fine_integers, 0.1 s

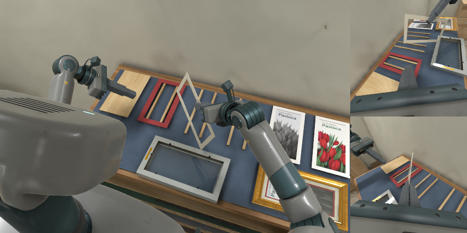R 662 -11 195, 48 64 -60, 69 -70 -20, 1. L 672 254 149, 36 -68 -64, -88 -47 0, 0. Base. Camera -16 -173 1004, 59 22 -78, 34 -94 -1
66203,-1083,19547,-23013,-8117,-10122,102,67208,25406,14936,21509,-12936,10070,0,0,0,0

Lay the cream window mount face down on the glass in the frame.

62455,-1047,19636,-22615,-10948,-10798,3,66838,26364,15292,21282,-13188,9955,0,4,-2,-1
